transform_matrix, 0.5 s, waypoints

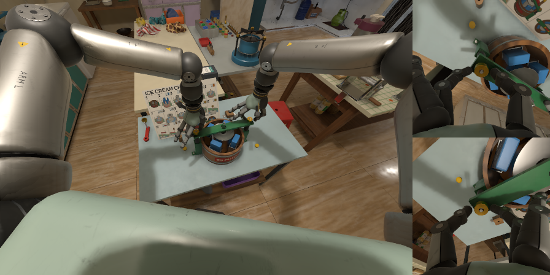R 620 -140 217, 1 0 -100, -2 100 0, 33, tips 0 -27 145, 23 95 136, 0 24 146, -23 103 129. L 501 113 217, 0 -1 -100, 81 -59 0, 33, tips 0 26 145, 23 -102 130, 0 -25 147, -23 -102 129. Base. Camera 127 11 736, 55 8 -83, 14 -99 0
right matrix: -1.000 -0.015 0.006 0.620 -0.015 1.000 -0.001 -0.140 -0.006 -0.001 -1.000 0.217; gripper: 0.033; thumb: 0.000 -0.027 0.145; index: 0.023 0.095 0.136; middle: 0.000 0.024 0.146; ring: -0.023 0.103 0.129
left matrix: 0.585 0.811 -0.005 0.501 0.811 -0.585 -0.006 0.113 -0.008 -0.001 -1.000 0.217; gripper: 0.033; thumb: 0.000 0.026 0.145; index: 0.023 -0.102 0.130; middle: 0.000 -0.025 0.147; ring: -0.023 -0.102 0.129
base: 0.000 0.000 0.000

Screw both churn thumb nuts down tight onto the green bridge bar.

right matrix: -1.000 -0.013 0.006 0.620 -0.013 1.000 -0.001 -0.140 -0.006 -0.001 -1.000 0.217; gripper: 0.024; thumb: 0.000 -0.022 0.145; index: 0.023 0.103 0.129; middle: 0.000 0.018 0.146
left matrix: 0.573 0.819 -0.005 0.501 0.819 -0.573 -0.005 0.113 -0.007 -0.002 -1.000 0.217; gripper: 0.024; thumb: 0.000 0.021 0.145; index: 0.023 -0.102 0.129; middle: 0.000 -0.020 0.147; ring: -0.023 -0.102 0.130
